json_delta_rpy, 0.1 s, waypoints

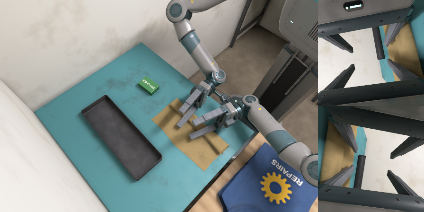R 616 -28 96, 94 35 -5, 4 2 100, 126. L 601 42 97, 99 -10 -5, -5 1 -100, 126. Base. Camera 908 284 899, -26 -44 -86, -87 50 1

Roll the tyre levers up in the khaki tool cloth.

{"right": {"position": {"x": 74.6, "y": 14.1, "z": -8.5}, "rotation": {"roll": -0.2, "pitch": 0.9, "yaw": 0.1}, "grip": 1.00}, "left": {"position": {"x": 74.0, "y": 15.0, "z": -9.3}, "rotation": {"roll": -0.1, "pitch": 0.6, "yaw": 0.1}, "grip": 1.00}, "base": {"forward": 0.1, "left": -0.1, "turn_left": 0.0}}
